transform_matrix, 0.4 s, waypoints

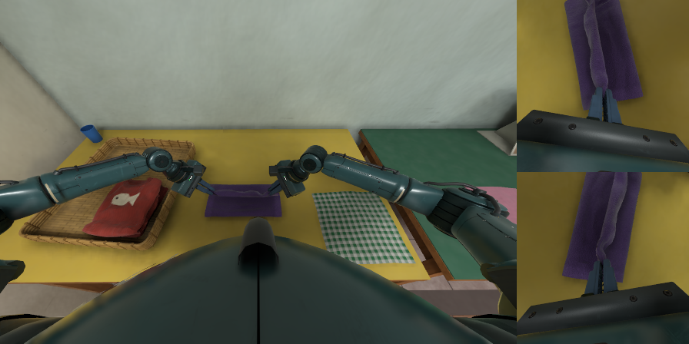R 457 -50 67, 10 48 -87, 87 39 31, 4. L 459 174 65, 9 -48 -87, -87 39 -31, 5. Base. Head 0 50. Camera 106 0 588, 64 0 -77, 0 -100 0
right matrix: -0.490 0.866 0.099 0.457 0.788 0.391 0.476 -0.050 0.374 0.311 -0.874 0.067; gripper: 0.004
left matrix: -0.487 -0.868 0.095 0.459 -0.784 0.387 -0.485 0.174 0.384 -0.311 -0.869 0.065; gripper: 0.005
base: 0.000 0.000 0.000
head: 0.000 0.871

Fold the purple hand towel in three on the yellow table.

right matrix: -0.674 0.737 0.046 0.447 0.668 0.582 0.463 -0.051 0.314 0.343 -0.885 0.031; gripper: 0.000
left matrix: -0.673 -0.739 0.042 0.449 -0.665 0.579 -0.472 0.174 0.324 -0.345 -0.881 0.032; gripper: 0.000
head: 0.000 0.869
